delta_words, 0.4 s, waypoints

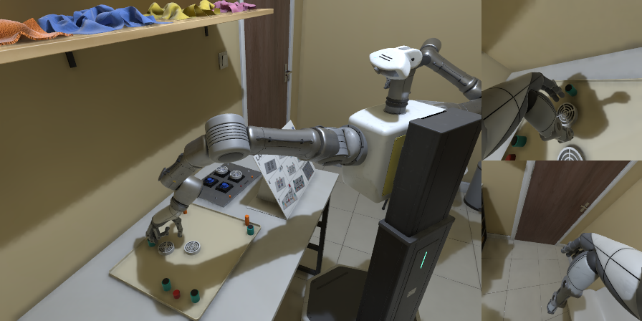R 782 456 1489, 0 100 0, -46 0 89, 104, tips 9 -10 133, 25 112 135, 7 113 135, -11 113 131. L -305 761 804, 1 100 0, 97 -1 25, 70, tips 12 -8 134, 25 -94 135, 7 -94 136, -11 -44 72. Base. Camera 819, -2 49 87, 100 5 0

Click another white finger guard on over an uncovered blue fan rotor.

R right 0 L left 9 down 16 near 14 tipaway 0 close 1t500500500i500500500m500501500r500500500 B500500500
